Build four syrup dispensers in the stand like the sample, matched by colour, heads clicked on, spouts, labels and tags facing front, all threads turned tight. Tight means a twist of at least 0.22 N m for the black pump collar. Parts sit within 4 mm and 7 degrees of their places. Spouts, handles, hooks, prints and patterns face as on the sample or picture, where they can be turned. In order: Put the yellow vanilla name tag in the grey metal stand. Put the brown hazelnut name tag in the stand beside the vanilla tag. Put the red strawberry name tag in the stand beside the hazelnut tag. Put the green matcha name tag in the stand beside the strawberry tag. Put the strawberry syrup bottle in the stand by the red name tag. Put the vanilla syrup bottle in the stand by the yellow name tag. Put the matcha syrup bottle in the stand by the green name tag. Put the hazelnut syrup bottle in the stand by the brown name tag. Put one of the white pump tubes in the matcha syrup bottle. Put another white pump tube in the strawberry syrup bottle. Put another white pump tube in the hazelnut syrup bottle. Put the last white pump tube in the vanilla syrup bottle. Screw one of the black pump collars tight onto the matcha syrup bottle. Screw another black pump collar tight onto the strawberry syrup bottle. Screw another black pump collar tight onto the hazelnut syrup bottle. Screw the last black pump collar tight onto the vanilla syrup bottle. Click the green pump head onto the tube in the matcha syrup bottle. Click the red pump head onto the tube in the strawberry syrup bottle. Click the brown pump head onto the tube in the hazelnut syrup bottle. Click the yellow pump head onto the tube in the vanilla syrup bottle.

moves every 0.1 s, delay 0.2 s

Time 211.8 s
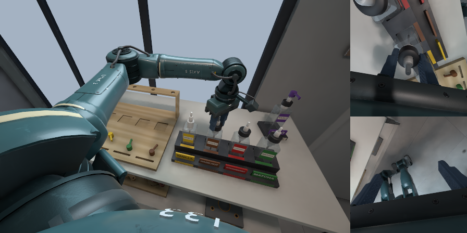C541 R617544236500600501551501414110e615518166 L540589344500600500405500468037e465533349 E539540

L500501500500557500500
L500501500500557500500
L500501500500556500500
L500501501500553500500
L500501501500544500500
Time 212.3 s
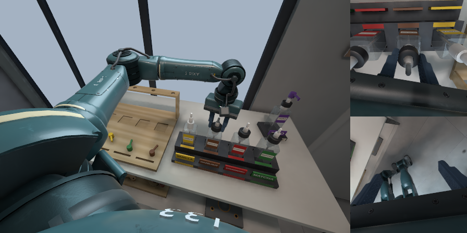C541 R617545236500600501551501414110e616518166 L540590345501600500435501576037e465534349 E539540

L500501500500531500500
L500501500501518500500
L500500500501508500500
hold
hold
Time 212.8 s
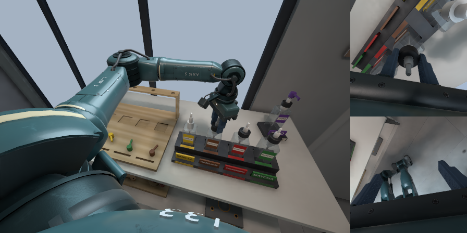C541 R617545236500600501551501414110e616518166 L540590344501600500480500598037e465534349 E539540

L500500501500500500511
hold
hold
hold
L500500499500498500500
